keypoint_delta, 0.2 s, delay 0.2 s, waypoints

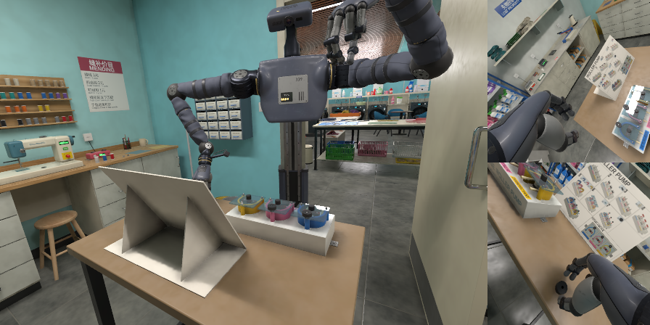R -193 382 954, 0 100 -1, -13 -1 -99, 38, tips 15 21 125, 24 73 126, 6 73 125, -10 40 66, -21 39 59. L 227 -86 533, 0 100 0, 87 0 50, 25, tips 15 -27 124, 24 -67 125, 6 -66 125, -10 -40 66, -21 -39 59. Base. Camera 415, -2 25 97, 100 7 0

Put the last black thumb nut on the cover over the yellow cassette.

R501519500500499504499499495t500500500i500500500m500500500r500500500l501499500 L500500500501500499500500500t500500500i500500500m500500500r500500499l500500500 B500500500
